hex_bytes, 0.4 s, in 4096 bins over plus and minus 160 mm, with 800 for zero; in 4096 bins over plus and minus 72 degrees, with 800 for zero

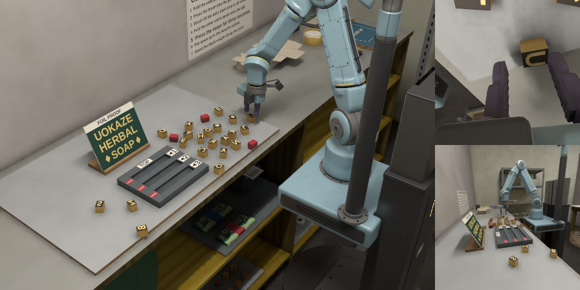R 130 1002 1621, 0 100 0, -65 0 76, 37. Camera 1064, 0 57 82, 100 0 0

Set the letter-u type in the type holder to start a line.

7E783681F8008008007C7
